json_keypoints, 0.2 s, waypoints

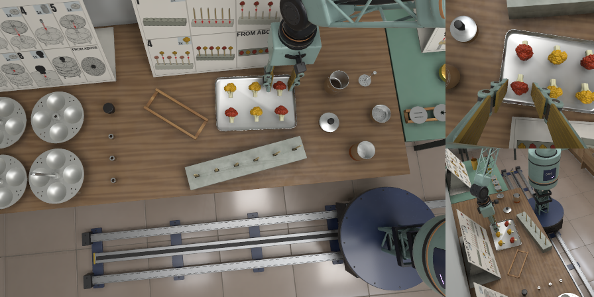R 574 -630 856, 1 18 -98, 100 -6 0, 58. Base. Camera 789 -314 1807, -1 -13 -99, -99 10 0
{"arm": {"points": [572.3, -651.4, 973.6, 534.6, -627.3, 855.5, 612.6, -632.3, 855.5]}, "base": [0.0, 0.0, 0.000]}

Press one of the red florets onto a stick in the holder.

{"arm": {"points": [571.8, -651.2, 974.2, 534.4, -627.6, 856.0, 612.4, -632.6, 856.2]}, "base": [0.2, 0.0, 0.000]}
